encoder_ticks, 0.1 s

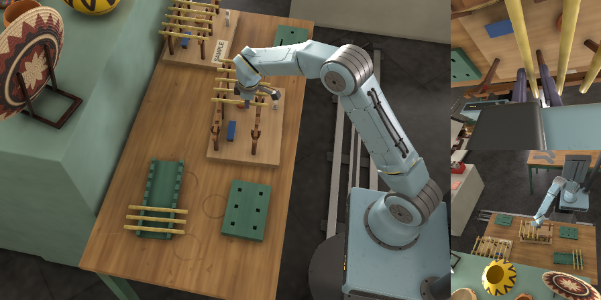R joints 33 41 4 86 -20 62 -48, 557 -294 162, 0 0 -100, 6 -100 0, 21. Torso joints 508. Base. Camera 453 585 1294, 11 -52 -85, -98 -19 0
2426,2519,2097,3026,1816,2753,1505,21,508,0,0,2048

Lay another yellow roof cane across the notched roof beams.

2413,2495,2096,3009,1804,2800,1499,21,508,0,0,2048
